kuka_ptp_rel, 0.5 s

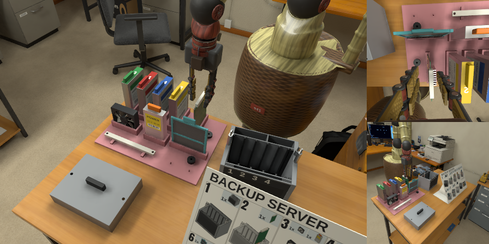R joints 13 0 33 110 1 37 -28, 461 -96 182, 0 1 -100, 25 -97 -1, 36. Torso joints 248. Camera 991 269 737, -54 -43 -72, -64 77 2

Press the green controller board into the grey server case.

PTP_REL {A1 -0.12, A2 1.38, A3 1.30, A4 -0.18, A5 0.05, A6 -2.52, A7 0.06}
